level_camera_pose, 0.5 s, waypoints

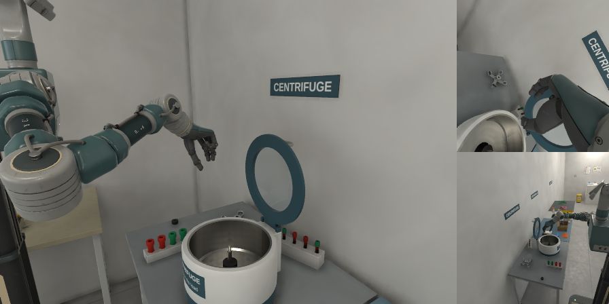R -79 227 780, 31 95 4, 41 -17 90, 50, tips 15 15 125, 24 79 126, 6 79 125, -10 40 66, -21 39 60. Base. Camera 605, -1 25 97, 100 3 0
R480557445531595504541483590050t500500500i500500500m500500500r500500500l500500500 B500500500

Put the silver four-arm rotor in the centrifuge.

R479558452534594506536481592049
